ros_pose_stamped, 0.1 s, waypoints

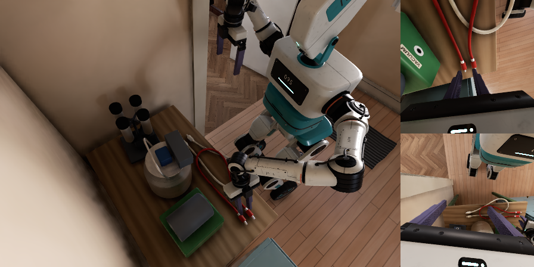R 330 -174 393, 0 0 -100, 0 100 0, 128. L 492 309 81, -4 36 -93, -100 -7 2, 32. Base. Camera 775 473 1023, -25 -50 -83, -90 44 1
right_pose: {position: {x: 0.3300, y: -0.1741, z: 0.3926}, orientation: {x: 0.000, y: 1.000, z: 0.000, w: 0.000}}
right_gripper: {position: 0.1280}
left_pose: {position: {x: 0.4923, y: 0.3089, z: 0.0806}, orientation: {x: -0.717, y: 0.672, z: 0.142, w: 0.121}}
left_gripper: {position: 0.0321}
base: {forward: 0.0000, left: 0.0000, turn_left: 0.000}

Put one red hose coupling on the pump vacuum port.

right_pose: {position: {x: 0.3293, y: -0.1750, z: 0.3927}, orientation: {x: 0.000, y: 1.000, z: 0.000, w: 0.000}}
left_pose: {position: {x: 0.5007, y: 0.3151, z: 0.0726}, orientation: {x: -0.733, y: 0.652, z: 0.143, w: 0.127}}
base: {forward: 0.0000, left: 0.0001, turn_left: 0.000}
